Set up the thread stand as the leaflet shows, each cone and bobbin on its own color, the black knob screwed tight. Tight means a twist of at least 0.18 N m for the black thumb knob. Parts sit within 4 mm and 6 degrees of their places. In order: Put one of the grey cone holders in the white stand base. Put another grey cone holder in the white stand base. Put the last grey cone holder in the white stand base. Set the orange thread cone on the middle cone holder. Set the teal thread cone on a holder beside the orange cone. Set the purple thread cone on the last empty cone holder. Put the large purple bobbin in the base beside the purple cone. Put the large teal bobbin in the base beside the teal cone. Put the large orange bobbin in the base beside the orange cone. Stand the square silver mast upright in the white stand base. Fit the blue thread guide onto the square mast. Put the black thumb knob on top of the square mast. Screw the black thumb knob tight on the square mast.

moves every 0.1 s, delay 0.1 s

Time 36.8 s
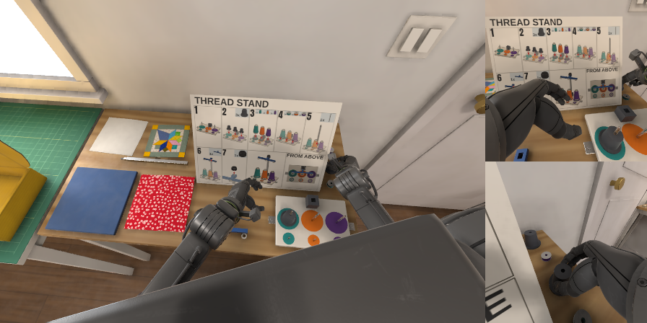C560 R583666346474583549588500548028t513520604i520559605m505560605r491534555l482533550e591615241 L515645307563577509515500401048t513491605i520430606m505430605r492466556l482467550e444625222 E485559

Rt501515496i499492498m500491497l501501498
Rt501517495i499491498m499490497r500500498l501500498
Rt501518495r500500498
Rt501519495i499490498m499489497r500500498l500500498
Rt501519494m500489496r500500498l500500498
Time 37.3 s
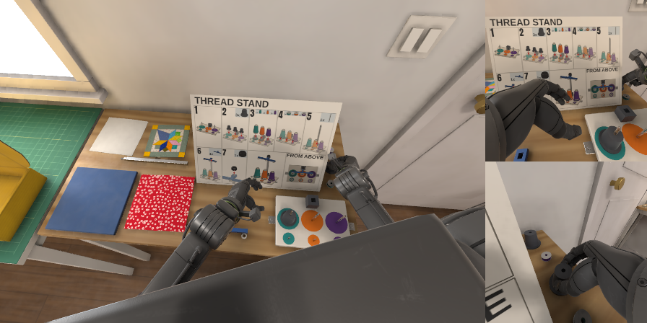C560 R583666346474583549588500548026t513520604i519559605m505560605r492534552l483533547e591615241 L515645307563577509515500401048t513491605i520430606m505430605r492466556l482467550e444625222 E485559

Rt501520494r500500498
Rm500489496r500500498l500500498
R499498499t501522493i499490497r500501498
R499491499l500501498e507496500
R500480499500499501500t502523493m500488496
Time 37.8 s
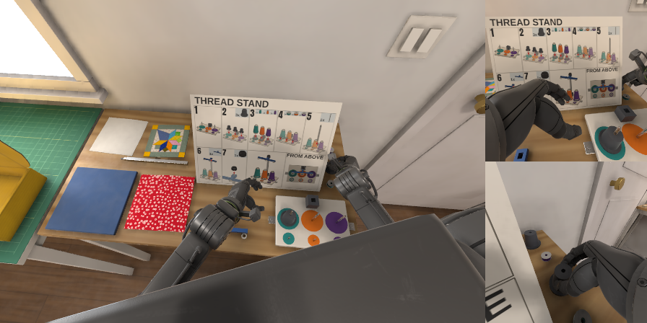C560 R583666346474583549588500548026t513520604i520558605m505559605r492534549l482533544e591615241 L515645307563577509515500401048t513491605i520430606m505430605r492466556l482467550e444625222 E485559

R501465499498496502500i499490497r500501499
R502453500496492503500t502524492i499489497r500501499l500501499
R503445500492487505500
R504442499489483507500t503526491i498488497m499487495r500501499e557451517
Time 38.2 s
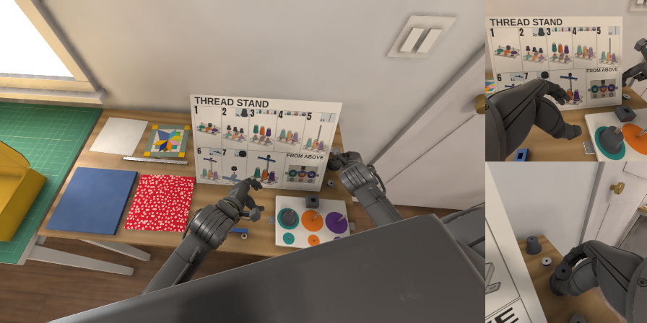C560 R584657346470584546586503551026t512520604i520558605m506559605r492535548l482534543e600609242 L515645307563577509515500401048t513491605i520430606m505430605r492466556l482467550e444625222 E485559

R504443499486480508500
R503444499485478509500
R503445498485478509500
R503446496486478509500
